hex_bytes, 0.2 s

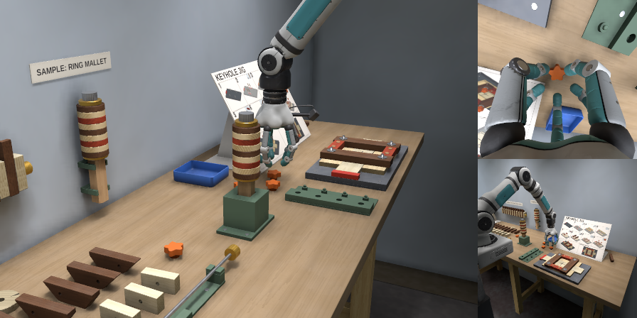R 89 409 1214, 0 100 0, -89 0 -46, 50, tips 0 -35 147, 31 -10 146, 19 26 147, -19 26 147, -31 -10 146. Base. Camera 1309, 0 32 95, 100 1 0

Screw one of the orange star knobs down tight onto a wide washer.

7FE7F99007F67FE836C448008547E67938257D17BE79E7D184A7997D186281D7D6800800800
